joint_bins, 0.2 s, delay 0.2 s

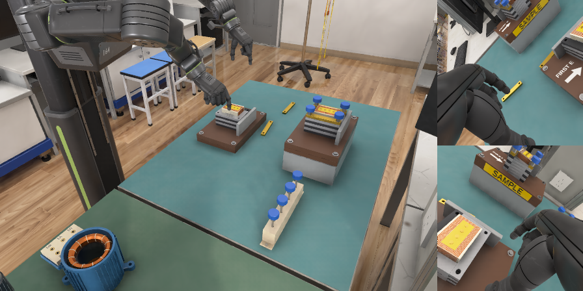R joints 99 12 -122 119 47 -77 139, 439 15 135, 5 17 -98, 96 -27 0, 47, tips 12 -1 104, 13 79 105, 5 36 62, -8 34 56, -18 33 50. L joints 104 82 -118 125 65 -44 31, 453 290 182, 0 0 -100, -93 38 0, 46, tips 12 1 104, 13 -79 105, 5 -37 62, -9 -34 55, -18 -33 50. Torso joints 741. Base. Camera 708 -842 617, -25 77 -58, 96 28 -3

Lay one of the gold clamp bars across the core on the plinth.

128 128 128 128 128 128 128 146 128 128 128 128 128 128 128 128 128 128 128 128 128 128 128 128 128 128 128 128 128 128 183 128 133 128 128 124 127 128 128 128 128 128 128 128 128 128 128 128 128 128
